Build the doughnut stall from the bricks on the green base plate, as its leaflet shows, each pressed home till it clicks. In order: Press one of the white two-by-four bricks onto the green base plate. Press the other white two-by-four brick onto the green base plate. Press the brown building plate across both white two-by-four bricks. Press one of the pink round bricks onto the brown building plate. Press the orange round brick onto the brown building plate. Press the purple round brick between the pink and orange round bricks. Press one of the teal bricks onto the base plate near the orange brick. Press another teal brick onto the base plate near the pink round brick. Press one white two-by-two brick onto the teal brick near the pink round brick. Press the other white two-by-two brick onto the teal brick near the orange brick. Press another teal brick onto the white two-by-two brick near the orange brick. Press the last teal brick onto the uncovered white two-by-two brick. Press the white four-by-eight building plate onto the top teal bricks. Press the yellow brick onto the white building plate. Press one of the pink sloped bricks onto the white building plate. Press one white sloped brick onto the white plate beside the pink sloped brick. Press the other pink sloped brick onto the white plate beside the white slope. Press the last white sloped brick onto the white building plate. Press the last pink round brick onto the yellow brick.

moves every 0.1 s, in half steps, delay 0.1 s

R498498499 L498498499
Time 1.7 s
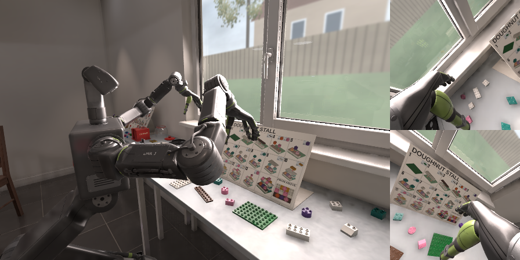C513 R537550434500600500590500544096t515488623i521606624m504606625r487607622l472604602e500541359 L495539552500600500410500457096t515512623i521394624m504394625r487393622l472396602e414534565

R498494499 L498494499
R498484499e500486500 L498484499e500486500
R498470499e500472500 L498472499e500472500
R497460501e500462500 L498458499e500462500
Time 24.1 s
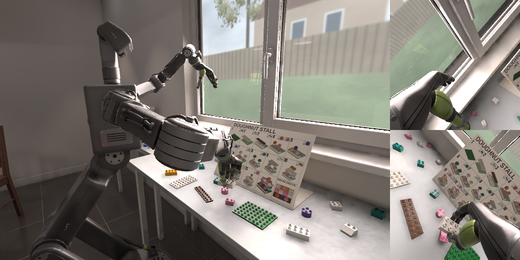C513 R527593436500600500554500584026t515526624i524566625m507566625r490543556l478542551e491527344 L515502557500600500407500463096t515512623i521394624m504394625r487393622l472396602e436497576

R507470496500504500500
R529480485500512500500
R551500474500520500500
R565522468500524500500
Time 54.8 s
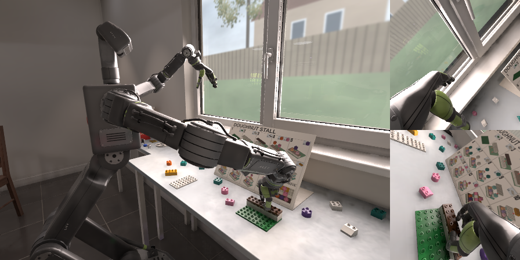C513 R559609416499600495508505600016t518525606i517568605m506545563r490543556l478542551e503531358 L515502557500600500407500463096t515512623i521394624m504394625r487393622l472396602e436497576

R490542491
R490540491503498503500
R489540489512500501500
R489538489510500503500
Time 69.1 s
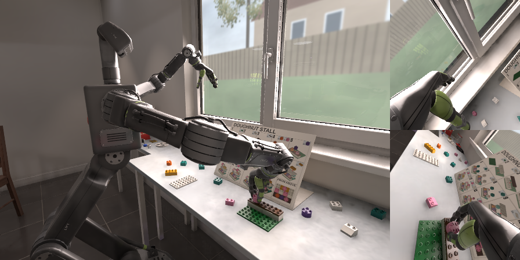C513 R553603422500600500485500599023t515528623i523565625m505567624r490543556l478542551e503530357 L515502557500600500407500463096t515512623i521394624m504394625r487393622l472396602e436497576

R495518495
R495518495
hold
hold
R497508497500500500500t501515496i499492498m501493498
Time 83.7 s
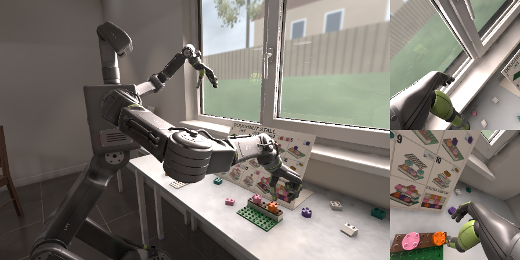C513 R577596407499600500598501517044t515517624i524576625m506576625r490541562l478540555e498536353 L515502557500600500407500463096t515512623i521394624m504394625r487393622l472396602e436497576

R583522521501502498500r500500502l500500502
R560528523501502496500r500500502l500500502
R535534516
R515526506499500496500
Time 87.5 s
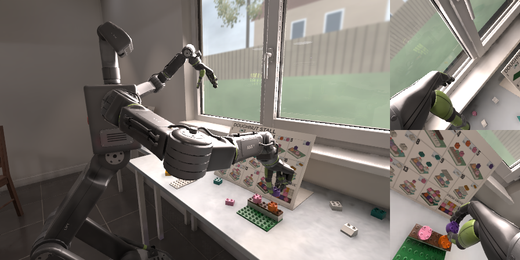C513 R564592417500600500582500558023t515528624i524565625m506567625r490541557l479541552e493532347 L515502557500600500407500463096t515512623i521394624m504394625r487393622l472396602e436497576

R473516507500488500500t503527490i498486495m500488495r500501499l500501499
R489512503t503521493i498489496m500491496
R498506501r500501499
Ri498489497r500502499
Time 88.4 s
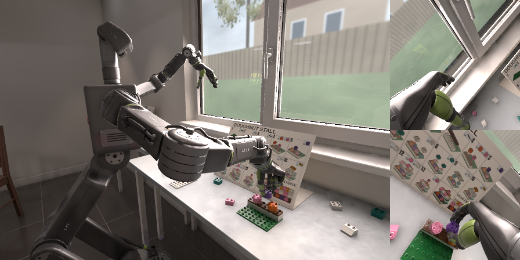C513 R561595418500600500579500562024t515528624i524566625m506568624r490543556l478542551e492533346 L515502557500600500407500463096t515512623i521394624m504394625r487393622l472396602e436497576

R493510502502500501500
R495522503
R496530499
R495522496
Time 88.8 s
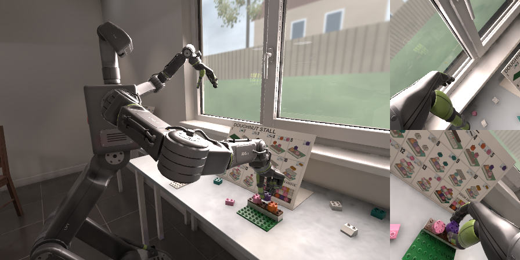C513 R560600418500600501579500562024t515528624i524566625m506568624r490543556l478542551e492534347 L515502557500600500407500463096t515512623i521394624m504394625r487393622l472396602e436497576

R491508495
R488500492
R488500492
R493502496
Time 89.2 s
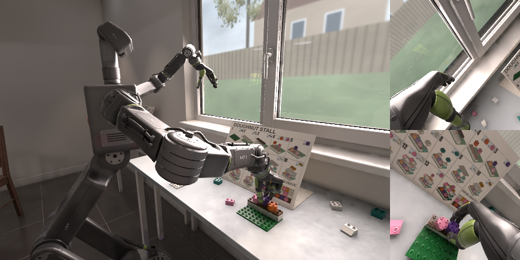C513 R559602416500600501579500562024t515528624i524566625m506568624r490543556l478542551e491534346 L515502557500600500407500463096t515512623i521394624m504394625r487393622l472396602e436497576

R498502499
R501502502
R503500505
R496498505
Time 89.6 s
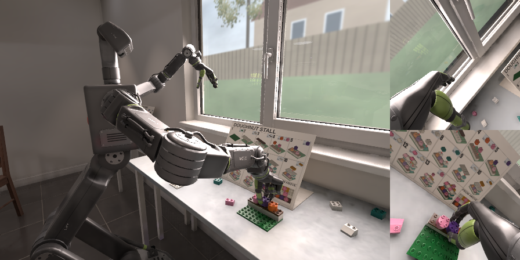C513 R559602416500600501579500562024t515528624i524566625m506568624r490543556l478542551e491534346 L515502557500600500407500463096t515512623i521394624m504394625r487393622l472396602e436497576

R491498504t502520494i498488496
R490498497
R494498490
R501498490
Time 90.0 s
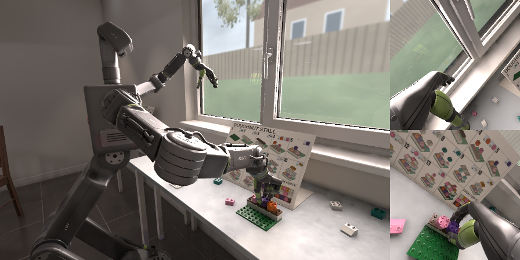C513 R558602416500600501579500562024t515527624i524565625m506567624r490543556l478542551e490534345 L515502557500600500407500463096t515512623i521394624m504394625r487393622l472396602e436497576

R505500495
R502510501
R495520503499500502500t503523492i498488496m499490497
R494522500t503526491i498487496m499489497
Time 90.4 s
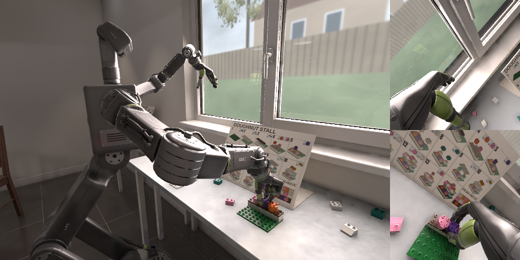C513 R558604416500600501579500562024t515527624i524565625m506567624r490543556l478542551e490535346 L515502557500600500407500463096t515512623i521394624m504394625r487393622l472396602e436497576

R494520500t504529489i498485495m499487496
R494520498497500503500t505530488
R494520498
Rt504530488
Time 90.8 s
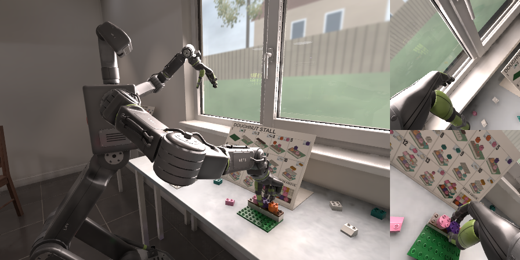C513 R558604416499600500579500562023t514528624i524564625m505567624r490543556l478542551e490535346 L515502557500600500407500463096t515512623i521394624m504394625r487393622l472396602e436497576

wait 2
Lr500502500
Li501500500m501500500r500520501l501508504
Li502500500r501552487l503537506
Lm502500500r502563458l507561486
Li502500500r502544447l507555457
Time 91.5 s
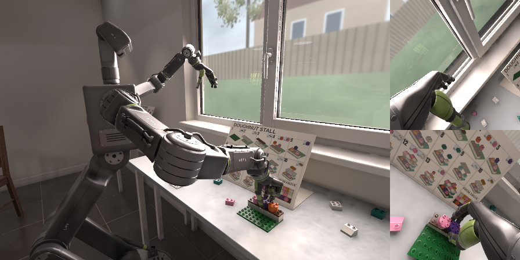C513 R558604416499600500579500562023t514528623i524564625m505567624r490543556l478542551e491535346 L515502557500600500407500463096t515512623i522395624m505394625r488416622l473407607e436497576

Lr502516459l505528452
Lr501502485l501504471
Ll500499491
R494518498t503523493i498489497m500490497 Lr500500498l500500498
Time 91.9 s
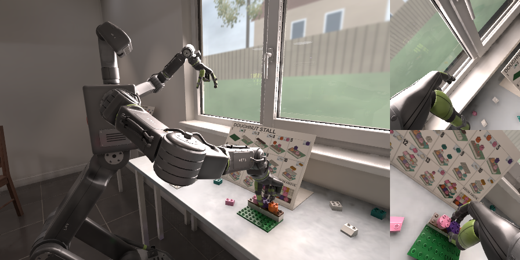C513 R558604416499600500579500562023t514528623i524564625m505567624r490543556l478542551e491535346 L515502557500600500407500463096t515512623i524395624m506394625r490460569l479461562e436497576

R496508499500500500500t501508498i499496499m500496499 Lr500499496l500500498
R498500499t500499500i500501500m500501500 Lr500500498
R498498501t500497500i500503500m500503500 Lr500500499
R498494501t500496500i500505500m500505500
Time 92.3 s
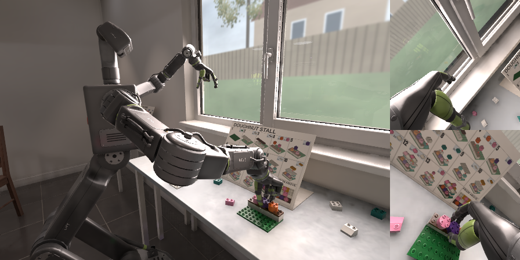C513 R558604416500600500579500562026t514526624i524565625m505568624r490543556l478542551e490535346 L516502557500600500407500463096t515512623i524395624m506394625r490460567l479461560e436497576

R498476499t501493500i500509500m501508500r500498504l500498504
R495458505t501492501i500508501m501508501r500499504l500499503
R480454528501496498500t501494501m501504501r500497504l501498504
R464460554500494500500t500498501i499503501r500499505l501499504
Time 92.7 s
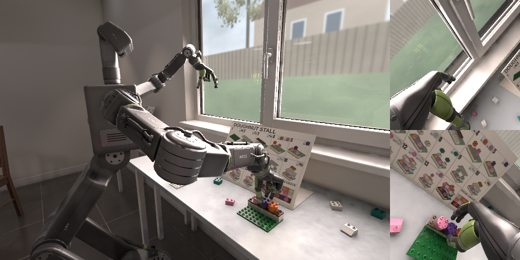C513 R558599416500600500579500562040t514520624i524573625m506575624r490541559l478540554e490533345 L516502557500600500407500463096t515512623i524395624m506394625r490460567l479461560e436497576

R454476577500492500500i499501500e521506520
R447494587500490500500r500500504l500500504
R442504590500488500500l500500502
R442506590500488500500r500500502l500500502
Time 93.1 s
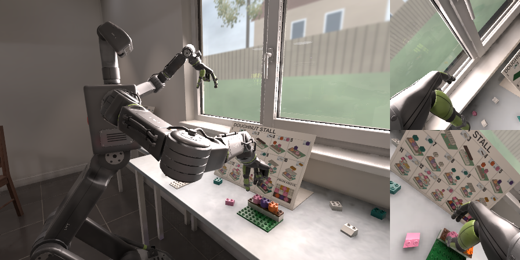C513 R548595433500600500574500567044t515517625i523576626m506576625r490540564l479539558e495536350 L515502557500600500407500463096t515512623i524395624m506394625r490460567l479461560e436497576

R443506588500490500500
R443508588500490500500
R442508590500490500500
R442506590500490500500
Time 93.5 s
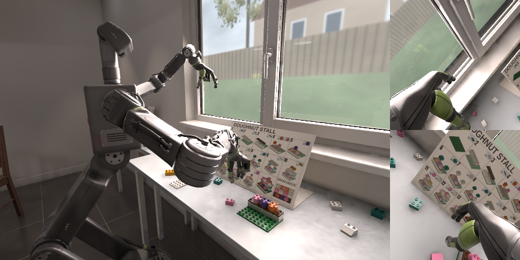C513 R535597452500600500569500573044t515517625i523576626m506576625r490540566l479539560e501545362 L515502557500600500407500463096t515512623i524395624m506394625r490460567l479461560e436497576

R445510589500490500500e527534570
R446516583500490500500
R458524563500492500500
R472532540500494500500
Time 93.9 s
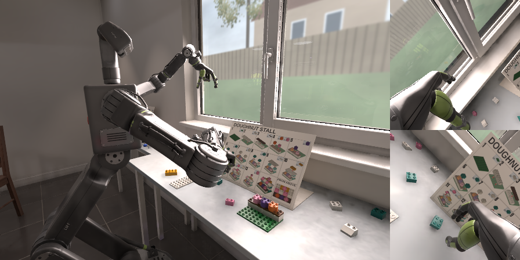C513 R525599469500600500564500577044t515517625i523576626m506576625r490540566l479539560e505551373 L515502557500600500407500463096t515512623i524395624m506394625r490460567l479461560e436497576

R486524519
R495512505
R498506499
hold
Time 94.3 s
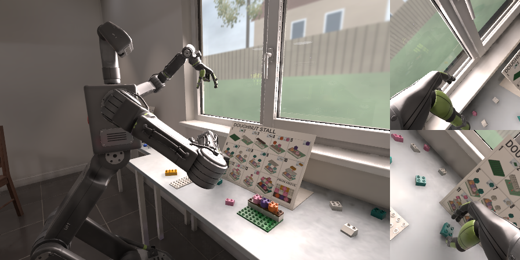C513 R521604475500600500562500579044t515517625i523576626m506576625r490540566l479539560e505555378 L515502557500600500407500463096t515512623i524395624m506394625r490460567l479461560e436497576

R499498498
hold
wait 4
R501498498
hold
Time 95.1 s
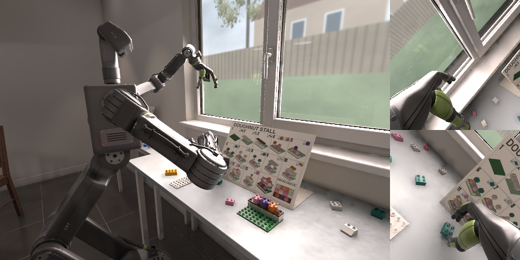C513 R522605475500600500562500579044t515517625i523576626m506576625r490540566l479539560e504555378 L515502557500600500407500463096t515512623i524395624m506394625r490460567l479461560e436497576

hold
hold
R499510498
R499522496501502498500
R499526496
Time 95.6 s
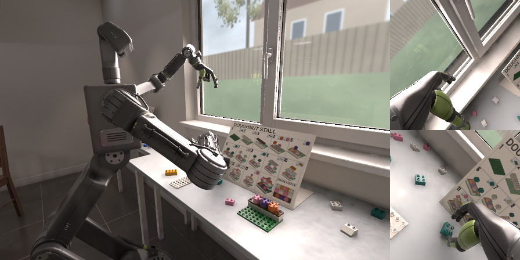C513 R522606475500600500562500579044t515517625i523576626m506576625r490540566l479539560e504556378 L515502557500600500407500463096t515512623i524395624m506394625r490460567l479461560e436497576

R499522498500500500500t500506500i500494500m500495500
R500514500
R498508499t500506500i500494500m500495500
Rt500506500i500494500m500495500
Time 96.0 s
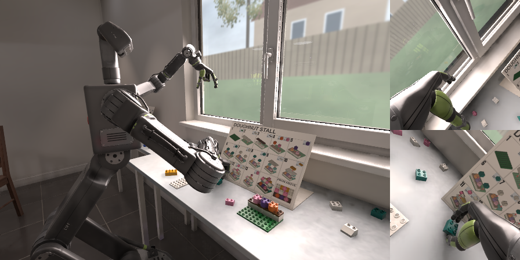C513 R522610474500600500562500578036t515521625i523572626m506573625r490540566l479539560e503558378 L515502557500600500407500463096t515512623i524395624m506394625r490460567l479461560e436497576

R499500498t500505500i500494500m500495500
Rt500502500i500496500m500495500
Rt501507498i500496499m500498499
Rt502520494i499490497m500493497r500500498l500500498
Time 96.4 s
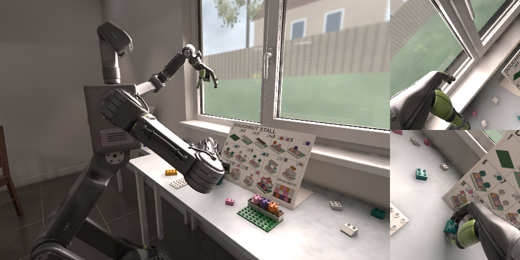C513 R522611474500600500562500578029t514524625i524567626m506568626r490540566l479539560e503558378 L515502557500600500407500463096t515512623i524395624m506394625r490460567l479461560e436497576

Rt503532489i498485495m500488495r500500497l501500497
Rt504534487i498483494m499486494
Ri498482494m499485494r500500497l501501497
R498494499r500500497
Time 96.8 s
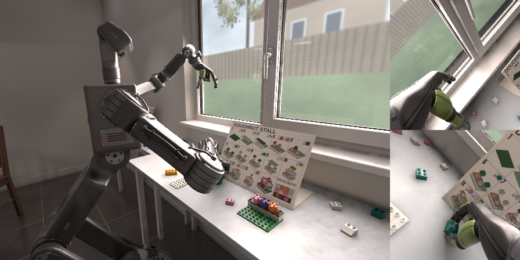C513 R522611474500600500562500578026t514527624i524567626m506568625r490540563l479539557e503558378 L515502557500600500407500463096t515512623i524395624m506394625r490460567l479461560e436497576

R499478498l500500498
R500460494500504500500r500500497l500500498
R503456480500516500500
R508460465500528500500r500501497l500501498
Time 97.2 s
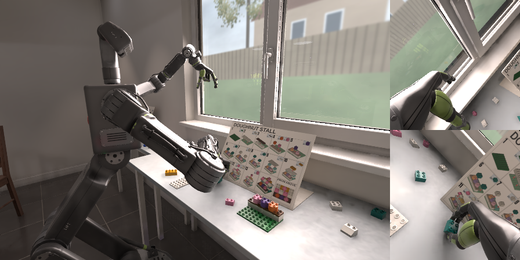C513 R522607474500600500563500578025t514527624i524567626m506568625r490540560l479540555e503556377 L515502557500600500407500463096t515512623i524395624m506394625r490460567l479461560e436497576

R511470453500534500500e495488474
R512480449500536500500e493490473
R513484445501538498500i497482494r499501499l500501498e491494473
R513486445500538500500e488496474
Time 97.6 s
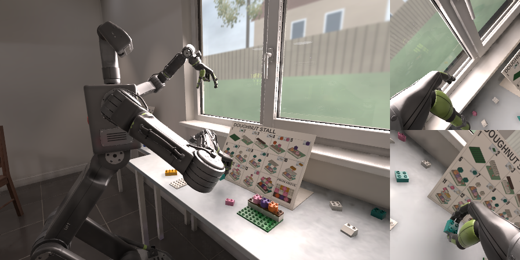C513 R525600463500600500582500558025t514527624i524567626m506568625r491541557l479541552e501554370 L515502557500600500407500463096t515512623i524395624m506394625r490460567l479461560e436497576

R513488444500538500500e488494474
R514490442500538500500t505533487r500501499
R515492438500538500500
R516492434500538500500
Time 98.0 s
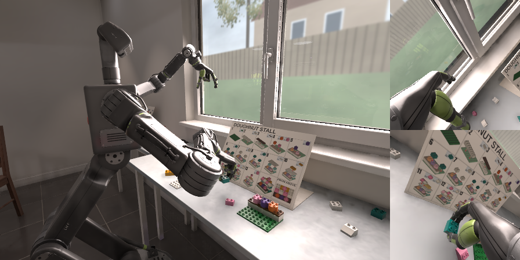C513 R528598453500600501594499535025t514527624i524567626m506568625r490542557l478541551e499553366 L515502557500600500407500463096t515512623i524395624m506394625r490460567l479461560e436497576

R519492431499538498500
R520492427499538498500
R523494425500538500500
R523498425500536500500
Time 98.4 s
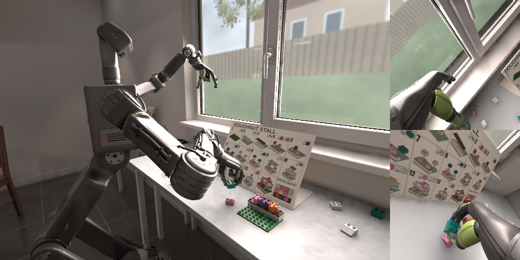C513 R532597438501600501600498507025t515527624i524567626m506568625r490542556l478541551e495550359 L515502557500600500407500463096t515512623i524395624m506394625r490460567l479461560e436497576

R526498428498536499500e488476474
R530500429498538499500
R531500434500538500500
R531502440500538500500
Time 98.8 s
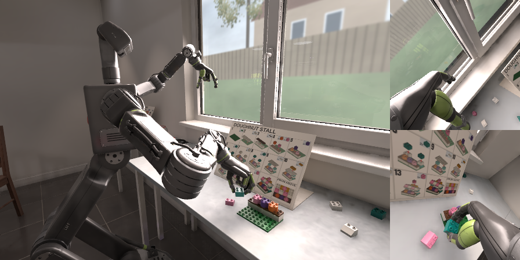C513 R539597420501600500597499475025t515527624i524567626m506568625r490542556l478541551e492545351 L515502557500600500407500463096t515512623i524395624m506394625r490460567l479461560e436497576

R532502444498538499500
R533504449498538499500
R535508454500538500500
R536510458500538500500
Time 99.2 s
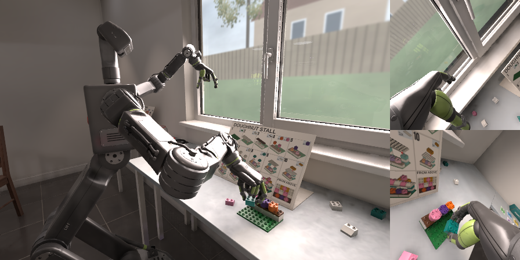C513 R546598409501600500588499452025t515527624i524567626m506568625r490542556l478541551e491545351 L515502557500600500407500463096t515512623i524395624m506394625r490460567l479461560e436497576

R535514462500538500500
R535516464500536500500
R528524473500530500500
R520526481500522500500e512510518
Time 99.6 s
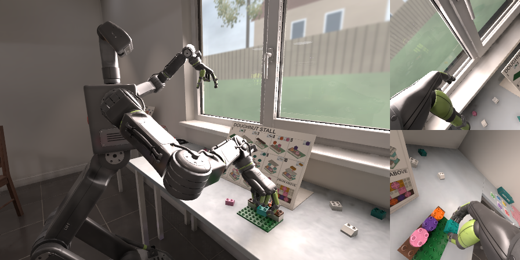C513 R555602400500600500568500427025t515527624i524567626m506568625r490542556l478541551e493548355 L515502557500600500407500463096t515512623i524395624m506394625r490460567l479461560e436497576

R509520490500512500500
R503510497
R498504499
hold
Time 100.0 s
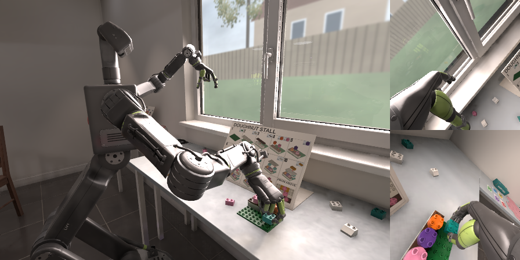C513 R557607398500600500562500422025t515527624i524567626m506568625r490542556l478541551e494549357 L515502557500600500407500463096t515512623i524395624m506394625r490460567l479461560e436497576

hold
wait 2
Rt506532487r500501500
hold
R498498501
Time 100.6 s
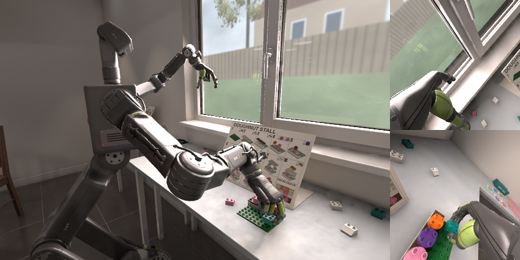C513 R557607398500600500563500422025t515527624i524567626m506568625r490542556l478541551e494549356 L515502557500600500407500463096t515512623i524395624m506394625r490460567l479461560e436497576

hold
hold
hold
hold
hold
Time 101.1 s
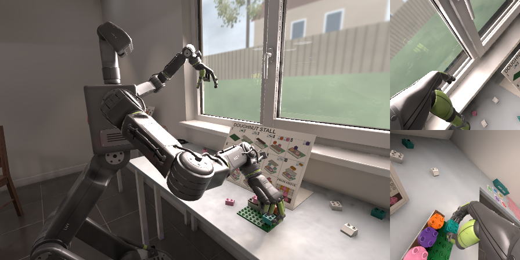C513 R557607398500600500563500422025t516527624i524567626m506567625r490543556l478541551e494549357 L515502557500600500407500463096t515512623i524395624m506394625r490460567l479461560e436497576

hold
R499502502
R499506502t503532488i497481494
R498508499
R498506499
R501504496
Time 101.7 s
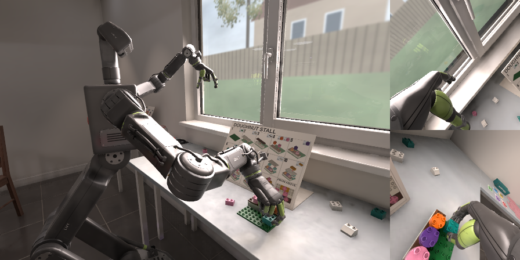C513 R557609398500600500563500422025t516527624i523567626m506567625r490543556l478541551e494550357 L515502557500600500407500463096t515512623i524395624m506394625r490460567l479461560e436497576

hold
R502498501
R500498506
R496498507
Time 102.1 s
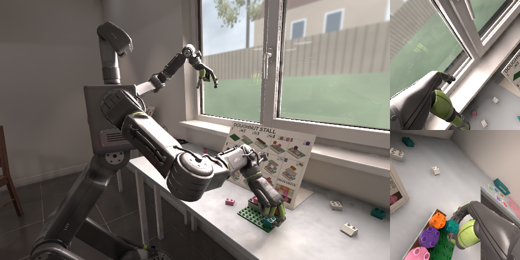C513 R558609398500600500563500422025t516527624i523567626m506567625r490543556l478541551e494550358 L515502557500600500407500463096t515512623i524395624m506394625r490460567l479461560e436497576

R491498504
R491498495
R492500490
R498508493
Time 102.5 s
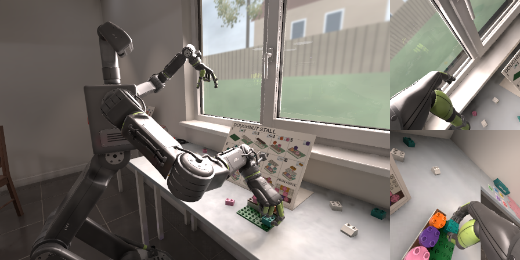C513 R556609398500600500563500422025t516527624i523567626m506567625r490543556l478541551e494550357 L515502557500600500407500463096t515512623i524395624m506394625r490460567l479461560e436497576

R501516498499500502500t502532488
R500520500
R500518500499500502500
R499516498
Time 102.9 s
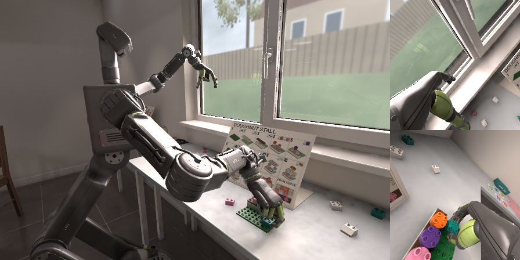C513 R557610398500600500562500422025t515526624i523567626m506567624r490543556l478541551e494551357 L515502557500600500407500463096t515512623i524395624m506394625r490460567l479461560e436497576

R499516498t504533487i499482494
hold
hold
R498508499500500500500t501518495i498491498m500493498
R498500499t499500500i499500500m500500501
